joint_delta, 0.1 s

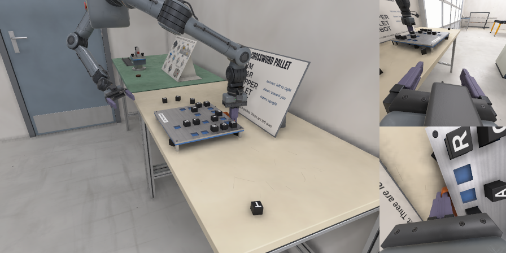R joints 51 65 -79 69 -61 -6 11, 428 -546 865, 1 0 -100, -99 17 -1, 2. L joints -44 10 -48 92 -20 14 -47, 1 -184 894, 34 -92 -17, -93 -31 -18, 94. Torso joints 548. Base. Camera -97 -1391 1324, 31 84 -45, 93 -36 -2

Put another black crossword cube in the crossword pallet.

R495507494539513490462498 L499501500501500500500500 B500500500
